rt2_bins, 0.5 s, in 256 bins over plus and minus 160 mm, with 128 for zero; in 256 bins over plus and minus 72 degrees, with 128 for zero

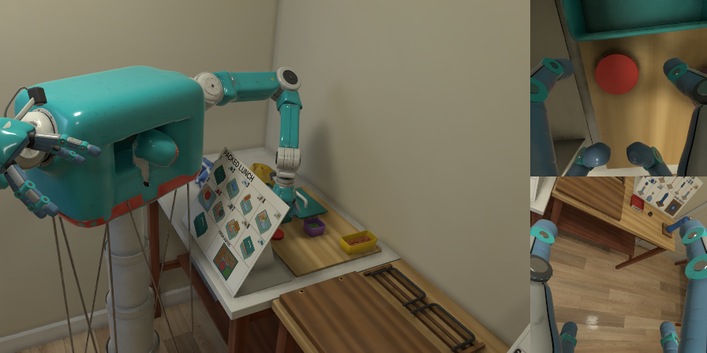R 317 -352 530, 57 52 -63, 65 -76 -5, 126, tips 0 -73 123, 72 0 123, 0 72 123, -72 0 123. L 274 400 93, -2 1 -100, -21 98 2, 63, tips 0 58 123, 57 0 123, 0 -19 91, -19 0 91. Base. Camera 891 -693 879, -48 75 -46, 82 57 9

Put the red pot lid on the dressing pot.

0 128 128 128 128 128 128 0 128 128 128 128 128 128 128 128 128 128 128 128 141 116 75 128 127 127 127 128 128 128 128 128 128 128 128 128 128 128 128 128 128 128
